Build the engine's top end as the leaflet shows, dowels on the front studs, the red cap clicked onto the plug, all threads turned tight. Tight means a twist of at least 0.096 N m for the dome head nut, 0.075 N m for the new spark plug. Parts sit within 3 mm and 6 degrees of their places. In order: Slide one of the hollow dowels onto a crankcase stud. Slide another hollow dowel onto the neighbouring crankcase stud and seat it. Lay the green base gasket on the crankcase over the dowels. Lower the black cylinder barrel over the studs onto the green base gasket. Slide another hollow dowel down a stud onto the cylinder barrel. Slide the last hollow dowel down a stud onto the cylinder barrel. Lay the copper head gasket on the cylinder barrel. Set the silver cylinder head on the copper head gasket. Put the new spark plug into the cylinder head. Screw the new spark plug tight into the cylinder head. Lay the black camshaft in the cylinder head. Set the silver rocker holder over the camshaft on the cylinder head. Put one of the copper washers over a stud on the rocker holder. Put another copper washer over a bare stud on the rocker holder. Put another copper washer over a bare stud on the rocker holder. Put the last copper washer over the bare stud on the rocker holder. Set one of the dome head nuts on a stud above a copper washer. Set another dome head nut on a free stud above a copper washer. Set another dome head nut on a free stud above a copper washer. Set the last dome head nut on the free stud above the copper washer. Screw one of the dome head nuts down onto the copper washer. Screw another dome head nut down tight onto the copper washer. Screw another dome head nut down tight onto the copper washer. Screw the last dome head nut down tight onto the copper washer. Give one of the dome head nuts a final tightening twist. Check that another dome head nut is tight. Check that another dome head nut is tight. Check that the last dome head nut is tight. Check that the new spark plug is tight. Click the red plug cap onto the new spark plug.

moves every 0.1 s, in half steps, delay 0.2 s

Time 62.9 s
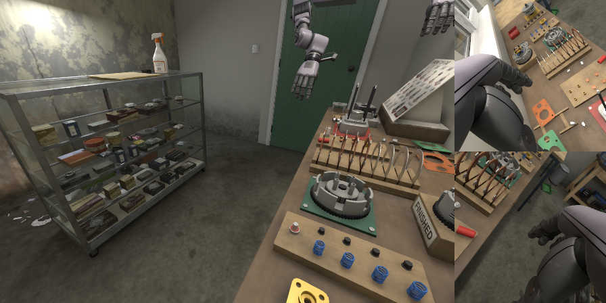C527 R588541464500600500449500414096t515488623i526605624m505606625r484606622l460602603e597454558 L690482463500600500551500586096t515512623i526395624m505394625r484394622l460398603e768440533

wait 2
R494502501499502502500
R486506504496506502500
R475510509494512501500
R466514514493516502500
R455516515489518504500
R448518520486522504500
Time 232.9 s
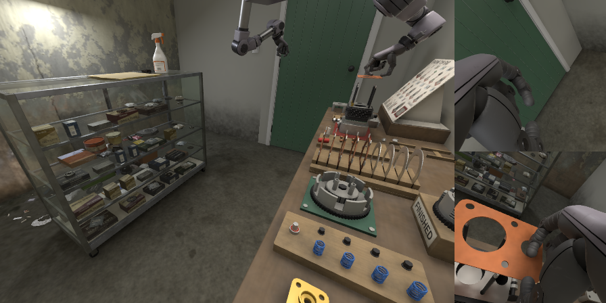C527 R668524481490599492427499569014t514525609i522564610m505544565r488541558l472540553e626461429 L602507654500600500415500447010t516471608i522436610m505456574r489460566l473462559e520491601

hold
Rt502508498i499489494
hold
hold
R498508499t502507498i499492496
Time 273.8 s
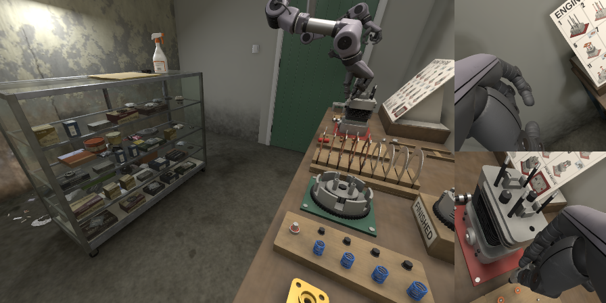C527 R629537452492600500597508524001t515538624i521555626m505553625r488543556l472540551e556462498 L730488603500600500414500551010t516471608i522436610m505456574r489460566l473462559e645472651

R540450510508436498500
R538454511509436496500
R533470509508438494500
R529490506510440493500
R524508504510448493500
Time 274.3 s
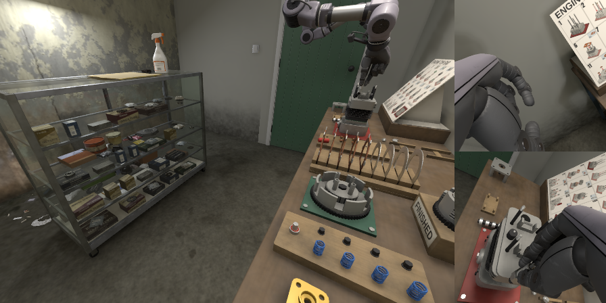C527 R639526455494600501571504571001t515538624i521555626m505553625r488543556l472540551e570462492 L730488603500600500414500551010t516471608i522436610m505456574r489460566l473462559e645472651

R521516503509454491500
R515518504506462495500
R512514503505472496500
R508510503503482496500
R503504501502488499500
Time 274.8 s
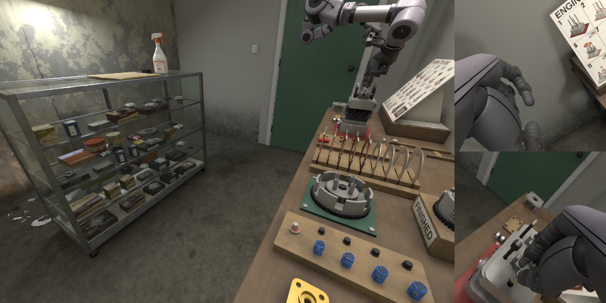C527 R645528456499600507534494594001t515538624i521555626m505553625r488543556l472540551e592459489 L730488603500600500414500551010t516471608i522436610m505456574r489460566l473462559e645472651

R502502499
hold
R500500500
hold
hold
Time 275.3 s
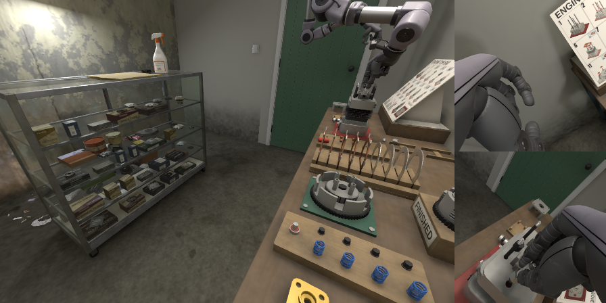C527 R645529456499600508527493596001t515538624i521555626m505553625r488543556l472540551e598457488 L730488603500600500414500551010t516471608i522436610m505456574r489460566l473462559e645472651

R500506500
R502510499499500498500
R504512500
R502514499
R500512500
R500510500
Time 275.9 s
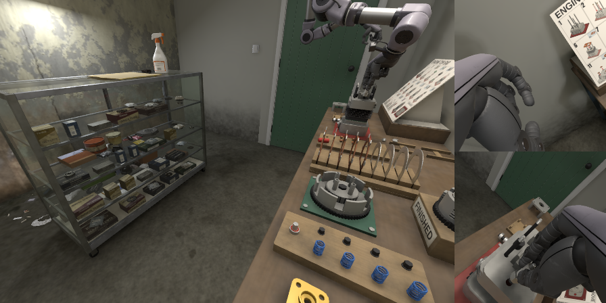C527 R646531456500600508527493596001t515538624i521555626m505553625r488543556l472540551e599457489 L730488603500600500414500551010t516471608i522436610m505456574r489460566l473462559e645472652

R500508500
R502506499
R500506500
R500504500
R500502500
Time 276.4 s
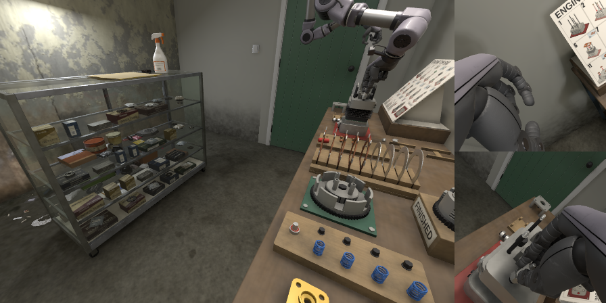C527 R646534456500600508527493596001t515538624i521555626m505553625r488543556l472540551e602456488 L730488603500600500414500551010t516471608i522436610m505456574r489460566l473462559e645472651

hold
hold
R501502502491510500500t502520492i499486494
R500500504485524501500
R500500504489546501500i499485494
R501500502496568502500
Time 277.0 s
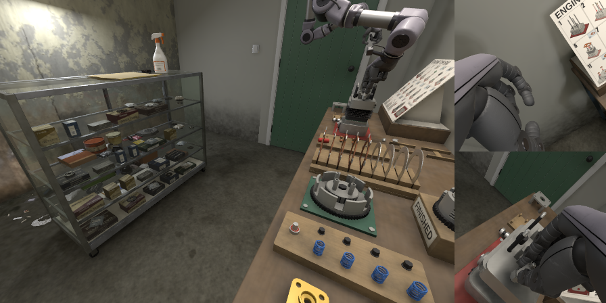C527 R646534456500600502535498594001t515538624i521555626m505553624r488543556l472540551e595460491 L730488603500600500414500551010t516471608i522436610m505456574r489460566l473462559e645472652

R501500502498590501500
R500500500499610498500t503518493i499488495m500494497
R500500500499616498500t503519493i499487495
R501500502500616500500t504520492i499487494m500493496
R503500501499614498500
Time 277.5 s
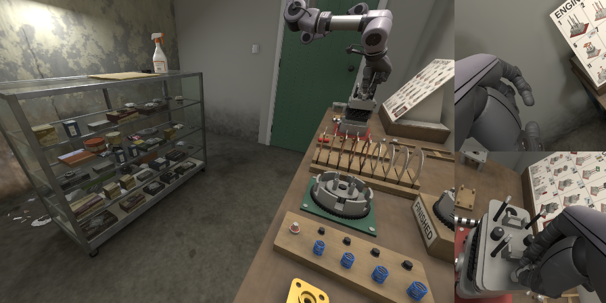C527 R646534457499600500590501543001t514538624i521554626m505554625r488543556l472540551e573465497 L730488603500600500414500551010t516471608i522436610m505456574r489460566l473462559e645472652

R502500499499612498500
R502500499499612498500
R502500499498612501500
R502500499499614503500
R502500499499618503500
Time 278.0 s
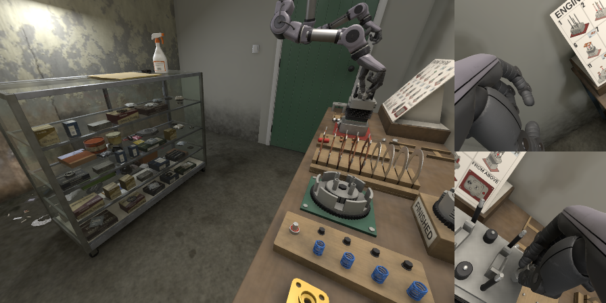C527 R646534457501600501582500443001t514538624i521554625m505554624r488543556l472540551e564472519 L730488603500600500414500551010t516471608i522436610m505456574r489460566l473462559e645472651

R502500499498620501500
R502500499498616501500
R502500499499620503500
R501500497499618503500
R501500497501618502500
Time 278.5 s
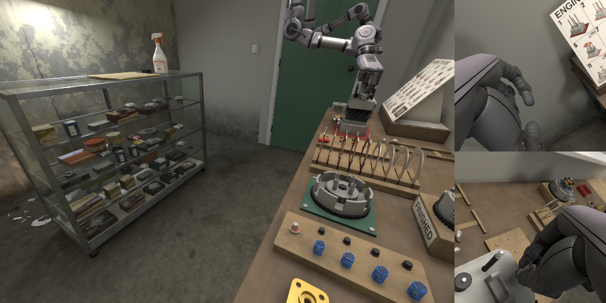C527 R646534457501600501487501401001t514538624i521554625m505554624r488543556l472540551e583475533 L730488603500600500414500551010t516471608i522436610m505456574r489460566l473462559e645472651

R502498499501618502500
R502498499502618504500
R501498497501618502500t505520492m500493497
R499498498501606502500
R500498500503584501500
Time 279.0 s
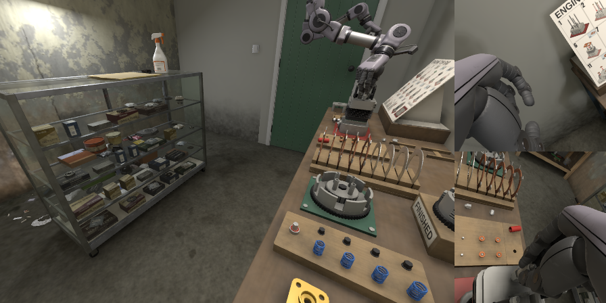C527 R646535456501600499402501478001t514538624i521554625m505554624r488543556l472540551e614464516 L730488603500600500414500551010t516471608i522436610m505456574r489460566l473462559e645472651

R500498500503552501500
hold
hold
Rt505517493i499488495
Rt502507498i500495498m500497499
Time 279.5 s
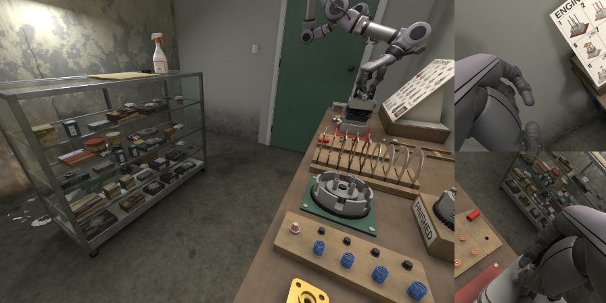C527 R646534456500600500402500519001t514538624i521554625m505554625r488543556l472540551e620458507 L730488603500600500414500551010t516471608i522436610m505456574r489460566l473462559e645472652

R500500500500498500500t499500500i500501500m500501500
R500500500500494500500t500499500
R500500500500486500500i500501500m500501500
R500500500500474500500m500501500
R501500502500454500500t500498500i500502500m500502500
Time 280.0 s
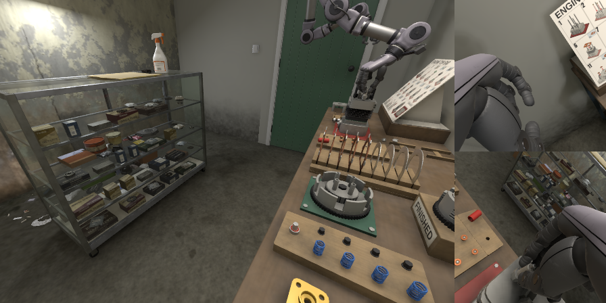C527 R646534456500600500401500515005t514536624i521556626m505555625r488543556l472540551e620458508 L730488603500600500414500551010t516471608i522436610m505456574r489460566l473462559e645472652

R501500502500432500500t500494500i501507500m500507500r500499502l500499502
R501502502500410500500t501493500i501509499m500509500r500498506l500499504
R501502502500394500500t501496500m500507500r500497506l501498505
R501502502499386498500i500502500m500502500r500498506l500498505
R500500500497386499500r500499505l500499504
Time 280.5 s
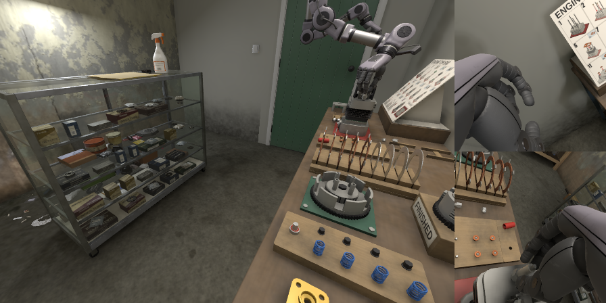C527 R646534456500600501415501447020t515529624i522565625m505564625r488541561l473539555e608468522 L730488603500600500414500551010t516471608i522436610m505456574r489460566l473462559e645472651

R499500503497386499500l500500503
R499500503499386498500
R498500501499384498500r500500501l500500501
R498500501499384498500
R500500500501386497500
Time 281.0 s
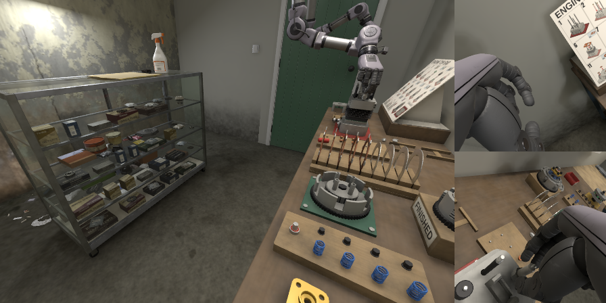C527 R646534457499600501496501400019t515529624i522564625m505564625r489540565l473538559e588474532 L730488603500600500414500551010t516471608i522436610m505456574r489460566l473462559e645472652

R500500500501386497500
R499500498501388497500
R500500500501386497500
R499498498503384496500
R499498498504384498500
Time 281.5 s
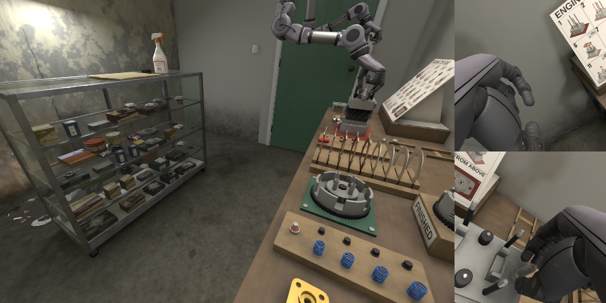C527 R646535457499600499591501458019t515529624i522564625m505564625r489540566l473538559e564472519 L730488603500600500414500551010t516471608i522436610m505456574r489460566l473462559e645472652

R499496498504386498500
R500496500504388498500
R501498497504386498500
R503502505504384500500m500503501
R504500505503386501500
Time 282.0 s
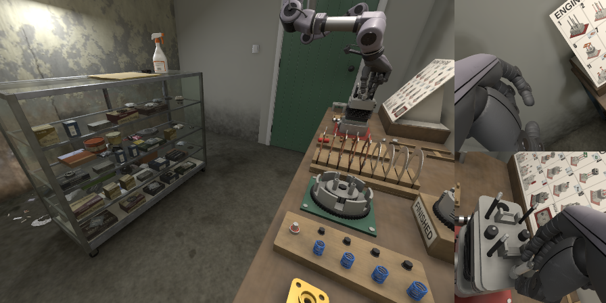C527 R645534456500600498586501551018t515529624i522564625m505561624r489540566l473538559e569466499 L730488602500600500414500551010t516471608i522436610m505456574r489460566l473462559e645472651

R501496497501386502500
R502496499502384504500
R504496503502388504500
R504496503502402504500
R501496502502424504500
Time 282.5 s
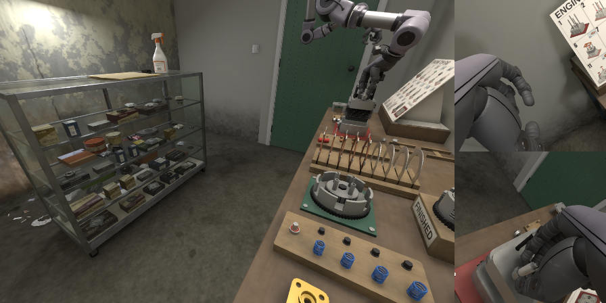C527 R646535456501600499496501600020t515529624i522564625m505564625r489540566l473538559e603457491 L730488603500600500414500551010t516471608i522436610m505456574r489460566l473462559e645472651

R500496500501456502500
R495500503499484503500
hold
Rm500503501
Rt500502500i500498500m500500501
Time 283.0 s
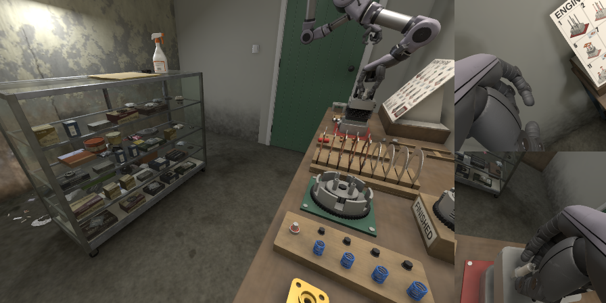C527 R646534456501600500451500587018t515529624i522564625m505562625r489540566l473538559e620449493 L730488602500600500414500551010t516471608i522436610m505456574r489460566l473462559e645472651

Rt500505500i500495500m500497501
Rt500505500m500496500
Rt500505500i500495500m500495500
Rt500505500i500495500m500495500
Rt500505500i500495500m500495500
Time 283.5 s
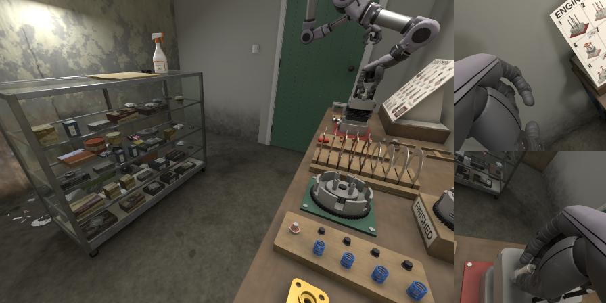C527 R646534456500600500451500587010t515534624i522560625m505558625r489540566l473538559e620450493 L730488603500600500414500551010t516471608i522436610m505456574r489460566l473462559e645472651

Rt500499500i499495500m500495500
Rt500505498i500497499m500498499
Rt501514495i500494497m500495497r500500498l500500498
Rt502522492i499491496m500492495r500500497
R500500500500502500500t503522491i499490496m500491495l500500497
R499502503500510500500r500500497
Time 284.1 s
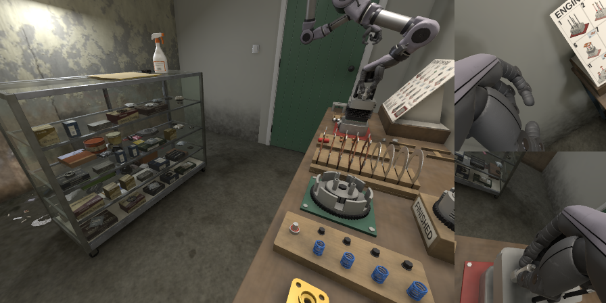C527 R646534456500600500451500587003t515537624i521555625m505553625r489540565l473538558e620450493 L730488603500600500414500551010t516471608i522436610m505456574r489460566l473462559e645472652

R498504505501522502500i499489496r500500497l500500498
R498502505501544502500t502520492l500500498
R498502505500568500500r500500497l500500498
R497504504499592498500
R499504503499606498500r500501497l500501498
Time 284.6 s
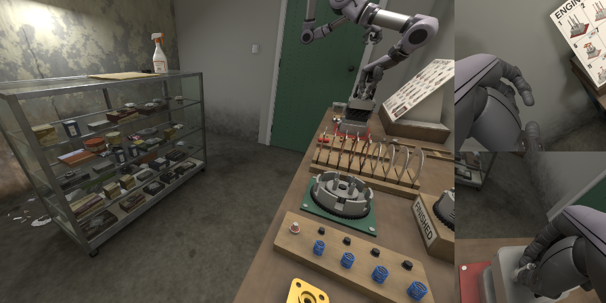C527 R646535457499600500482500598001t515538624i521555625m505552624r489540560l473538554e612454492 L730488602500600500414500551010t516471608i522436610m505456574r489460566l473462559e645472652

R500504504500614500500
R500504504502616499500
R500504504501618497500r500501499l500501498
R500504504499616498500
R500504504499616498500
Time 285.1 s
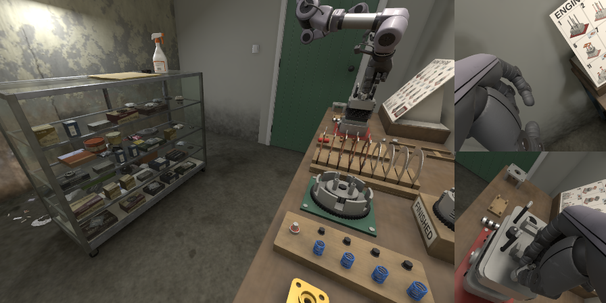C527 R645535457499600500569501573001t515538624i521555625m505552624r488541557l473539552e585463494 L730488602500600500414500551010t516471608i522436610m505456574r489460566l473462559e645472652

R502504504499616498500i499489495m500493497r500501499l500501499
R502504504499616498500
R502502504499616498500
R504502503497614499500
R504502503498612501500
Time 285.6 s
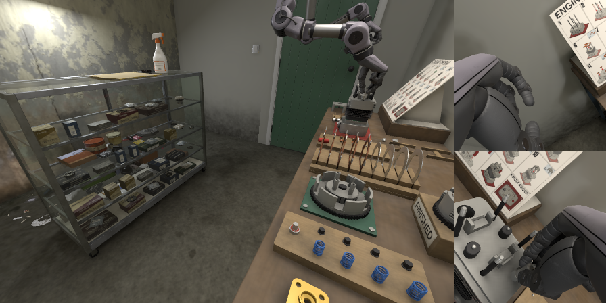C527 R646535457499600501593501464001t515538624i521555625m505552625r488543556l472540550e563471516 L730488602500600500414500551010t516471608i522436610m505456574r489460566l473462559e645472652

R504502503498612501500
R503502501498616501500
R503502501498616501500
R503502501498616501500
R502502499498616501500
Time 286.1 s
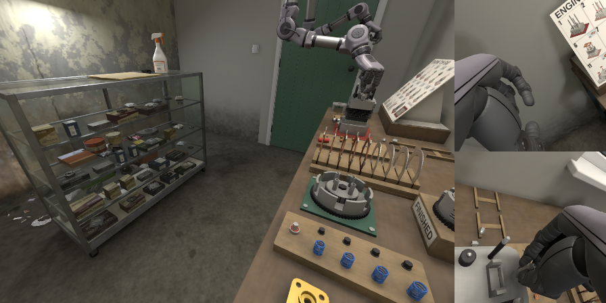C527 R646535457500600501514501401001t515538624i521555625m505552625r488543556l472540550e580475533 L730488603500600500414500551010t516471608i522436610m505456574r489460566l473462559e645472651

R502502499499616503500
R502502499499616503500
R502502499499616503500
R500502500501616502500
R500502500500614500500
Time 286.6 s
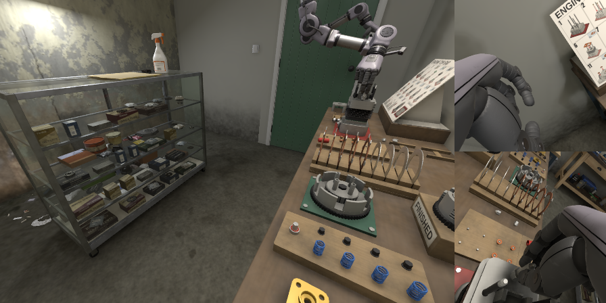C527 R646535457500600500419500441001t515538624i521555625m505552625r488543556l472540550e606469524 L730488603500600500414500551010t516471608i522436610m505456574r489460566l473462559e645472651

R498500501501600502500
R498500501501582502500
R498500501501550502500
hold
hold
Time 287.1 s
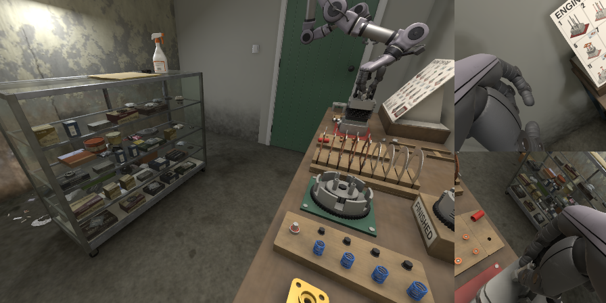C527 R646535457500600500401500516001t515538624i521555625m505552625r488543556l472540550e619459509 L731488602500600500414500551010t516471608i522436610m505456574r489460566l473462559e645472652

Rt502516494i499491497m500494497
R498502501500498500500t501506498i500496499m500498499
R498502501500496500500t500499500i500501500m500501500
R499502503500492500500
R501502502500484500500i500501500m500501500
R500502500500472500500t500500499i500501499m500502500
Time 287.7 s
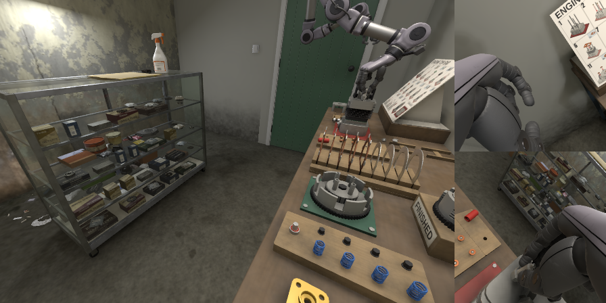C527 R646535457500600500402500519003t515537624i521556625m505553625r488543556l472540550e620458507 L730488603500600500414500551010t516471608i522436610m505456574r489460566l473462559e645472652

R500500500500454500500t500498499i500502499m500504500
R500500500500434500500t500494500i501506500m500510501r500499502l500499502
R500502500500410500500t500493500i501507500m500511500r500499505l501498505
R503502501499392498500t500496501i500504501m500507501r500499506l501497506
R501500502499388498500m500502500r500499506l500498505
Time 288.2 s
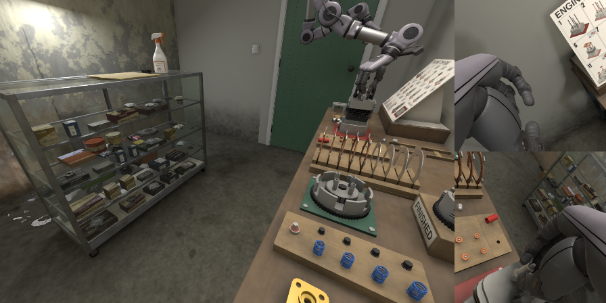C527 R646535457500600501401500484010t515534623i522560625m505557625r488542556l472540551e615463515 L730488603500600500414500551010t516471608i522436610m505456574r489460566l473462559e645472651

R501500502500384500500r500499505l500500504
R501500502499386498500r500499504
R498500501499384498500l500500502
R498500501499384498500l500500501
R500498500499384498500
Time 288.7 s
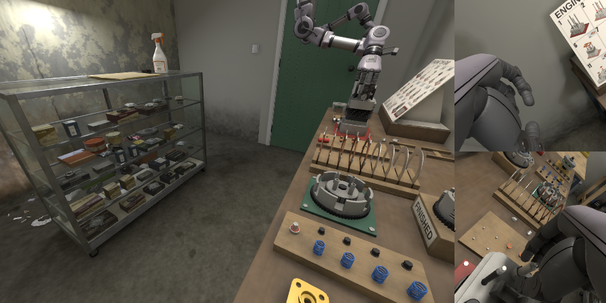C527 R646535457499600501474501404019t515530624i522564626m505564625r489540565l473538559e588474533 L730488603500600500414500551010t516471608i522436610m505456574r489460566l473462559e645472652

R500498500500388496500
R497500499501388497500
R497498499501384497500
R501498497501384497500
R502498499503386496500
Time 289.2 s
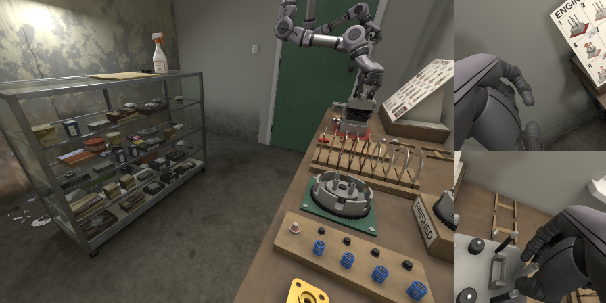C527 R646535458498600500572501431019t515530624i522564626m505564625r489540566l473538559e566473524 L730488603500600500414500551010t516471608i522436610m505456574r489460566l473462559e645472652

R502498499504382498500
R499496498504382498500
R501496497504386498500
R500496500504384500500
R502502510504384500500
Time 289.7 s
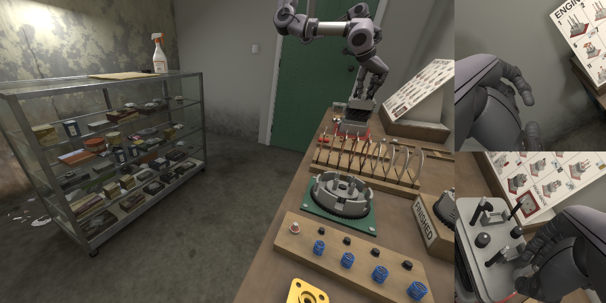C527 R645535456499600498595502530018t515530624i522564626m505562625r489540566l473538559e569466500 L730488602500600500414500551010t516471608i522436610m505456574r489460566l473462559e645472651

R504500505504384500500m500503501
R503496496503386501500
R504496498501386502500
R503496501502386504500
R503494501502400504500
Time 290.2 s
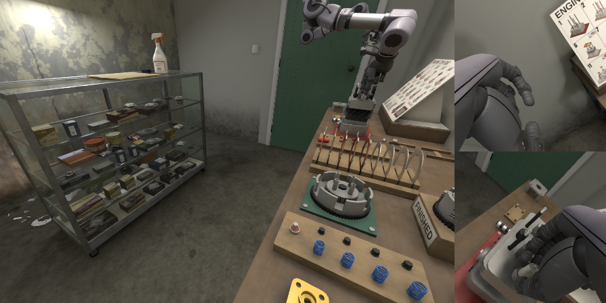C527 R645536457501600499530501596019t515530624i522564626m505564625r489540566l473538559e595460492 L730488602500600500414500551010t516471608i522436610m505456574r489460566l473462559e645472651

R503494501502420504500m500499500
R498498501500456504500
R488500499m500501500
R486502498499496503500
Rm500505501
